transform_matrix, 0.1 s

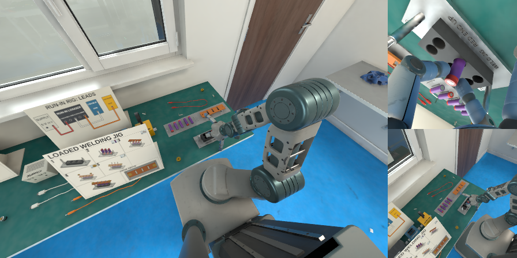R 348 -137 72, 50 4 -86, -7 100 0, 17, tips 0 -18 157, 117 0 144, 0 18 158, -118 0 143. Base. Head -23 57. Camera 4 136 768, 50 -21 -84, -39 -92 0
matrix: -0.863 -0.072 0.500 0.348 -0.061 0.997 0.039 -0.137 -0.502 0.003 -0.865 0.072; gripper: 0.017; thumb: 0.000 -0.018 0.157; index: 0.117 0.000 0.144; middle: 0.000 0.018 0.158; ring: -0.118 0.000 0.143
base: 0.000 0.000 0.000
head: -0.399 1.000

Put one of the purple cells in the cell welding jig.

matrix: -0.863 -0.072 0.501 0.348 -0.061 0.997 0.039 -0.137 -0.502 0.003 -0.865 0.072; gripper: 0.021; thumb: 0.000 -0.020 0.158; index: 0.116 0.000 0.146; middle: 0.000 0.020 0.157
head: -0.398 0.999
